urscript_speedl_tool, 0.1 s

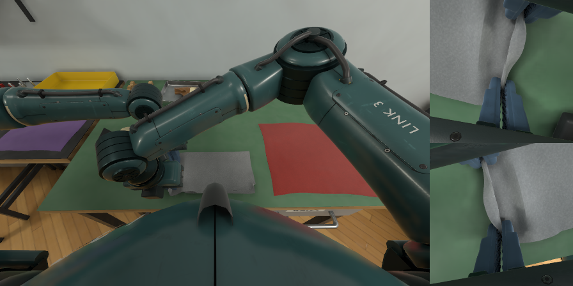R -118 393 179, 10 97 21, 99 -11 2, 5. L -121 394 265, 9 100 1, -100 9 -3, 5. Base. Head 0 50. Camera 1228, 0 77 64, 100 0 0

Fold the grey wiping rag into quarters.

speedl(in_tool([0.011, 0.029, -0.049, 0.06, -0.10, 0.09]), a=5) # right
rq_move(240) # right
speedl(in_tool([-0.009, -0.028, -0.057, -0.09, 0.10, -0.02]), a=5) # left
rq_move(241) # left
set_base([0.000, 0.000, 0.00])
set_head([0.00, 0.00])
